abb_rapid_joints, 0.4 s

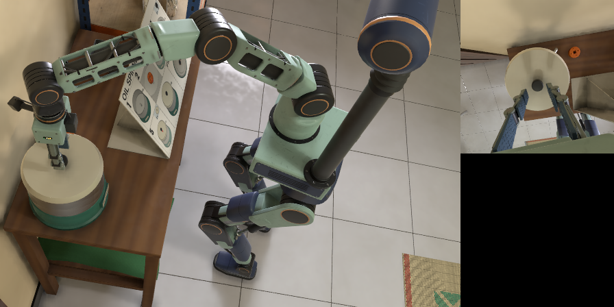R joints -28 49 18 56 -14 77 25, 544 375 251, 0 -1 -100, 31 -95 1, 48. Torso joints 335. Base. Camera 122 874 1375, 3 -52 -86, -93 -33 17
MoveAbsJ [-27.8,49.0,17.7,56.4,-13.9,76.8,24.7], vmax, fine, tool0;
g_MoveTo 48.1;
Set_torso [335.1];
Set_base [0.0,0.0,0.0];

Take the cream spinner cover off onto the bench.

MoveAbsJ [-27.7,51.1,17.2,58.6,-14.2,72.5,24.8], vmax, fine, tool0;
g_MoveTo 44.1;
Set_base [-0.1,-0.1,0.0];
